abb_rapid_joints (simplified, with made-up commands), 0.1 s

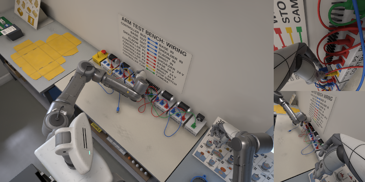R joints 45 68 -5 106 110 -93 6, 562 -331 1122, -25 23 -94, 68 74 0, 10, tips 17 32 122, 18 70 124, 6 47 80, -11 43 71. L joints 73 50 -90 99 26 -98 54, 724 326 918, 0 82 -58, -100 0 0, 3, tips 16 -36 134, 18 -61 136, 7 -48 68, -11 -46 60. Torso joints 674. Base. Camera 0 -364 2058, 45 41 -79, 68 -73 0
T_ROB_R: MoveAbsJ [45.4,68.5,-4.7,106.4,110.1,-93.3,6.5], v10, fine, tool0;
T_ROB_R: g_MoveTo 10.3;
T_ROB_R: Set_thumb [16.6,31.9,122.1];
T_ROB_R: Set_index [18.1,69.9,123.9];
T_ROB_R: Set_middle [6.4,46.9,80.3];
T_ROB_R: Set_ring [-10.7,43.4,71.3];
T_ROB_L: MoveAbsJ [73.0,49.8,-90.3,99.1,25.5,-98.0,53.9], v10, fine, tool0;
T_ROB_L: g_MoveTo 2.8;
T_ROB_L: Set_thumb [16.1,-35.7,134.2];
T_ROB_L: Set_index [17.6,-61.0,135.6];
T_ROB_L: Set_middle [7.2,-48.4,67.6];
T_ROB_L: Set_ring [-11.5,-46.5,60.2];
Set_torso [673.7];
Set_base [0.0,0.0,0.0];

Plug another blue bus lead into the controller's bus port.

T_ROB_R: MoveAbsJ [45.3,68.4,-4.7,106.3,110.1,-93.3,6.4], v10, fine, tool0;
T_ROB_R: Set_thumb [16.8,32.1,121.9];
T_ROB_R: Set_index [18.0,69.2,123.8];
T_ROB_R: Set_middle [6.3,47.2,80.7];
T_ROB_L: MoveAbsJ [71.6,49.2,-91.1,98.6,24.0,-97.7,55.1], v150, fine, tool0;
T_ROB_L: g_MoveTo 0.0;
T_ROB_L: Set_thumb [17.1,-59.7,125.2];
T_ROB_L: Set_index [21.6,-37.0,124.6];
T_ROB_L: Set_middle [7.2,-49.4,66.6];
T_ROB_L: Set_ring [-11.5,-47.5,59.2];
Set_base [0.0,0.1,0.0];
